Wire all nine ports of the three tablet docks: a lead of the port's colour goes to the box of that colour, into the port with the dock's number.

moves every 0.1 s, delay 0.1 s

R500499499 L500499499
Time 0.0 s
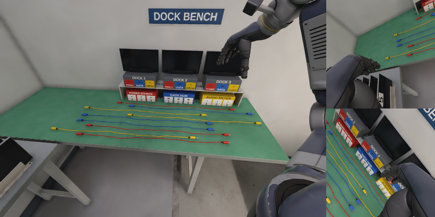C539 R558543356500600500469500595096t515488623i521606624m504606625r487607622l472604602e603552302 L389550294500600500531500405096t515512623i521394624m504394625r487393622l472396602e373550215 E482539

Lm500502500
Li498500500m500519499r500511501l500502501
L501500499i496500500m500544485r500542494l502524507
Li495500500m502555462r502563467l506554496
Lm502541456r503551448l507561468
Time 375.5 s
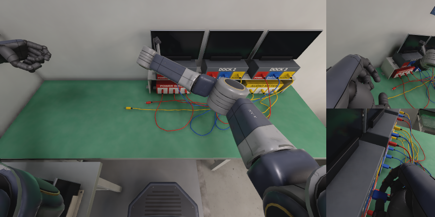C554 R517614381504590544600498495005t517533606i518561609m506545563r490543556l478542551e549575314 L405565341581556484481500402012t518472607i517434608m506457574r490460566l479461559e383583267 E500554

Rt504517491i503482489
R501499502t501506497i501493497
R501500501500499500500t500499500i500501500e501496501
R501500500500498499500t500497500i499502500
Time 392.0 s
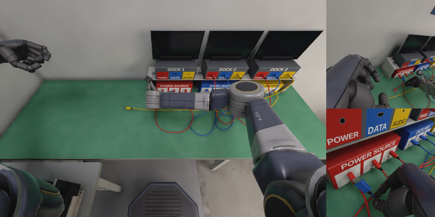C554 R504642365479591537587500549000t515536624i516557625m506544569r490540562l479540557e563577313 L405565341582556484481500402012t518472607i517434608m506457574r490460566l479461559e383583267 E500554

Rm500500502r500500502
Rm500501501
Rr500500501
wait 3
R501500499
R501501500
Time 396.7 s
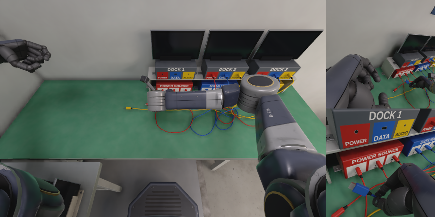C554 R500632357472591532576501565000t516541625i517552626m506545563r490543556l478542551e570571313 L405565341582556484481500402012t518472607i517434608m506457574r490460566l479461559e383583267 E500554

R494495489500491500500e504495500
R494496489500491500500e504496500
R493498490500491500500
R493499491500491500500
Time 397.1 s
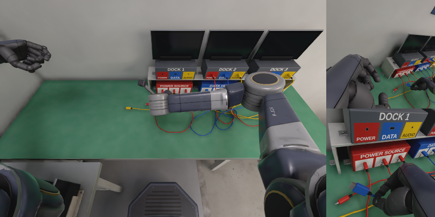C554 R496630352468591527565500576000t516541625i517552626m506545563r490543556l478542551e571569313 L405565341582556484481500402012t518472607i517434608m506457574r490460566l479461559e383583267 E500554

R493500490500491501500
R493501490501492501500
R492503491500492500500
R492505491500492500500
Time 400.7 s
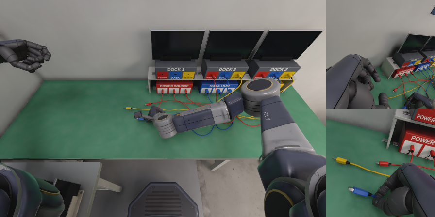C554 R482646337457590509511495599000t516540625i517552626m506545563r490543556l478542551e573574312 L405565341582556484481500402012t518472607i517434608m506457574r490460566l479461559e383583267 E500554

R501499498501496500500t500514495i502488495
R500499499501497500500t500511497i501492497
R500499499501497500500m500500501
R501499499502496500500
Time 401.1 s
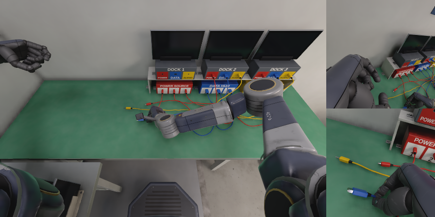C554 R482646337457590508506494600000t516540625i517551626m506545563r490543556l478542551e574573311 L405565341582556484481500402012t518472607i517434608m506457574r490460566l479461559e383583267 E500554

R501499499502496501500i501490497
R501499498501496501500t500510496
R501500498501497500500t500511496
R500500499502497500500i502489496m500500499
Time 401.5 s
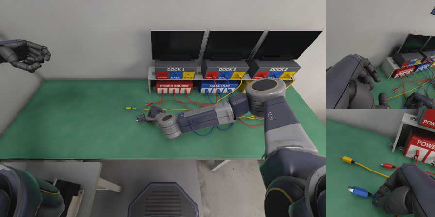C554 R482646337456589508500492600000t516541625i517552626m506545563r490543556l478542551e576573311 L405565341582556484481500402012t518472607i517434608m506457574r490460566l479461559e383583267 E500554

R500500499501496500500
R501499499501496500500
R501499499501496500500t500509497i501492497
R501499499502497500500m500499501r500500501l500499501
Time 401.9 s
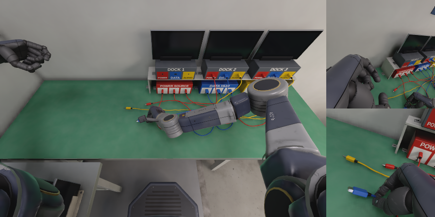C554 R481646337456589507495490599000t516540625i517552626m506545563r490543556l478542551e577572311 L405565341582556484481500402012t518472607i517434608m506457574r490460566l479461559e383583267 E500554

R501499499502497501500m500499502e501497500
R501499498501496501500t500510497
R501499499501496500500i501491497
R501500499501497500500
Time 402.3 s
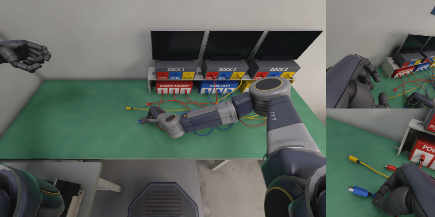C554 R481647336455589507490488599000t515541625i517552626m507544564r490543557l478541552e578571310 L405566341582556484481500402012t518472607i517434608m506457574r490460566l479461559e383584267 E500554

R500499499501497500500i502490497m500500499
R500499499502496500500t501511496
R501499499502496500500r500500499
R501500498501496500500i501490496m500501499l501501499
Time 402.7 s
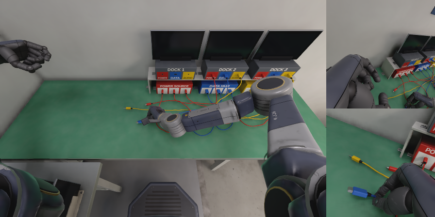C554 R481646336455589506484485598000t516540625i517552626m507544564r490543557l478541552e579571310 L405566341582556484481500402012t518472607i517434608m506457574r490460566l479461559e383584267 E500554

R501499498501496500500t500512496
R501499499501496501500t500513496i501489496
R501499499501497501500t500515496i502489496
R501500499501497500500
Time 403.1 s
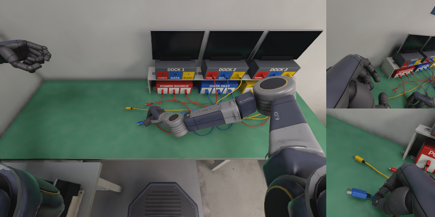C554 R481646336454589505478484596000t516540625i517550625m506545563r490542556l479542551e581570310 L405566341582556484481500402012t518472607i517434608m506457574r490460566l479461559e383584267 E500554

R500500498502496500500i502488496r499501499
R500499499502496500500t501515495i502487495
R501499499501497500500
R501499499501497500500t501510497i502490497
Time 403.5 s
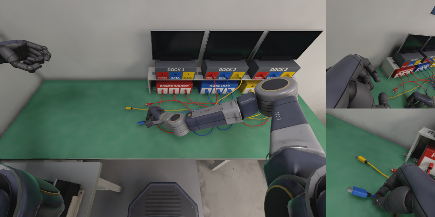C554 R481647336454589504474482595000t515542625i517551626m506545563r490543556l479542551e581571309 L405566341582556484481500402012t518472607i517434608m506457574r490460566l479461559e383584267 E500554

R501499499501496501500m500499501r500500501l500499501
R501499499502496501500r500499501
R500500498502497500500t500511497
R500500498501498500500i501490496
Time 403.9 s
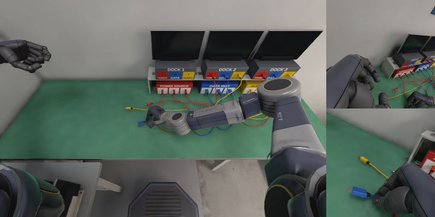C554 R481646336454589503468480593000t516541625i517551626m507545564r490543556l478541551e583571309 L405566341582556484481500402012t518472607i517434608m506457574r490460566l479461559e383584267 E500554

R501499499t500512496i501489496
hold
Rt501510497i502490497
Rm500500501r500500501
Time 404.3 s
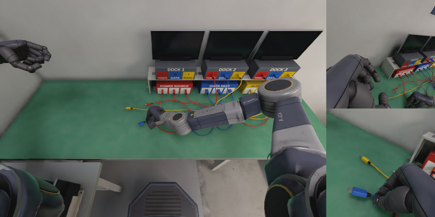C554 R481646336454589503466479592000t515542626i517551625m507544564r490542557l478541552e583571308 L405566341582556484481500402012t518472607i517434608m506457574r490460566l479461559e383584267 E500554

hold
Rt500511496
Ri501489496
Rr500500499
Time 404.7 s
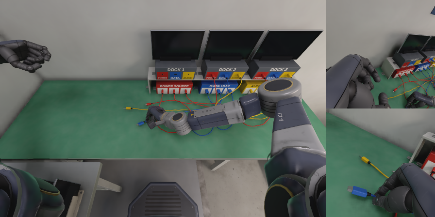C554 R481646336454589503466479592000t516542626i517552626m506544565r490542558l478541552e583571308 L405566341582556484481500402012t518472607i517434608m506457574r490460566l479461559e383584267 E500554

Rt500512496m500500499
Ri502489496r500501499
hold
Rt500506498i501494498m500500502r500500502l501500501
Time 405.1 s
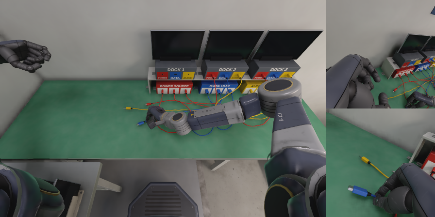C554 R481646336454589503466479592000t515542625i517552626m507544564r490542557l478541552e583571308 L405566341582556484481500402012t518472607i517434608m506457574r490460566l479461559e383584267 E500554

Rt500495500i499505500m500500506r500497504l501498503
Rt500488499i498514500r500498507l500499504
Rt500487499m500500506r500499504l500499503
Rt500487499i499510499m500500502r500500502l500500502
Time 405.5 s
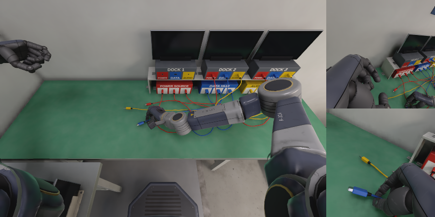C554 R481646336454589503466479592000t515538625i516557626m507544569r490540561l478540554e583571308 L405566341582556484481500402012t518472607i517434608m506457574r490460566l479461559e383584267 E500554

Rt500490499i500504500m500500502r500500502l500500502
Ri500501500m500500502
Rt499495500r500500502l501500502
Ri500499500r500500502l501500502
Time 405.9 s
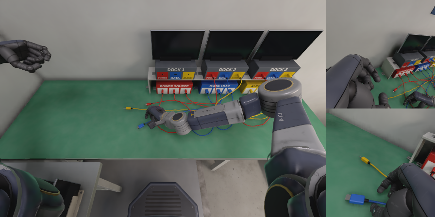C554 R481646336454589503466479592013t516527623i515566625m507544572r490540564l478540557e583571308 L405566341582556484481500402012t518472607i517434608m506457574r490460566l479461559e383584267 E500554

Rt499498501m500499501
hold
R500499499t499499501l500499501
R500493499t499499501e497491503
R500486499499500500500t499500501e496481505
R500484500495500500500t500503501
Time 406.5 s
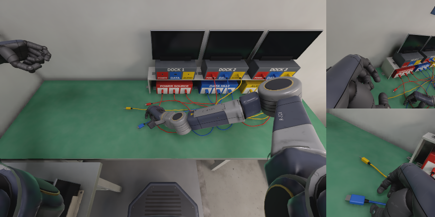C554 R481645336454589503466479592014t515525624i515565625m507543574r490540566l478539560e583569309 L405566341582556484481500402012t518472607i517434608m506457574r490460566l479461559e383584267 E500554

R499487500492500499500t500503500
R499492501490500499500
R499496501489500499500
R499498501490500499500
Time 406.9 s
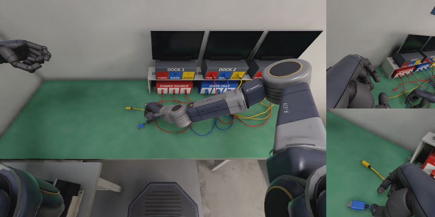C554 R480640336455589493466490593012t515528625i515565625m507543574r490540566l478539560e579557312 L405566341582556484481500402012t518472607i517434608m506457574r490460566l479461559e383584267 E500554

R499498500493499499500
hold
hold
hold
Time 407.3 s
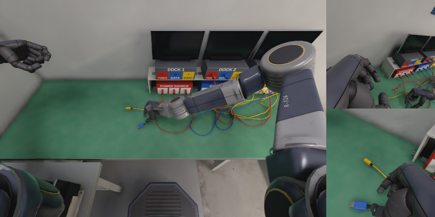C554 R480639336456588484465500594011t515528624i515565625m507543574r490540566l478539560e575549313 L405566341582556484481500402012t518472607i517434608m506457574r490460566l479461559e383584267 E500554

hold
Rt500496501i499506501
Rt500484502i499519502
Rt500470501i500532500
Rt500466498i500532497
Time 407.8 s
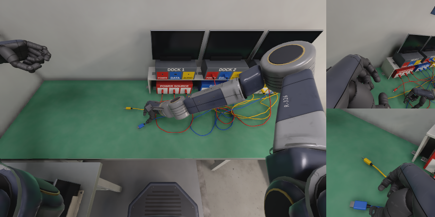C554 R480639336456588484465500594027t515518626i514578627m507543574r490540566l478539560e575549313 L405566341582556484481500402012t518472607i517434608m506457574r490460566l479461559e383584267 E500554

Rt500475496i501521496
hold
hold
Ri500501500
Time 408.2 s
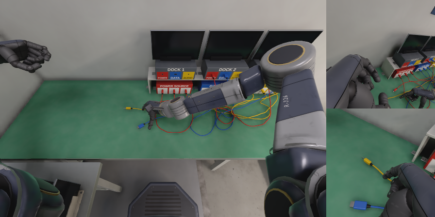C554 R480639336456588484465500594070t515489623i515605624m507543574r490540566l478539560e574549313 L405566341582556484481500402012t518472607i517434608m506457574r490460566l479461559e383584267 E500554

hold
hold
Rt500502501
Rt500515502i500491502
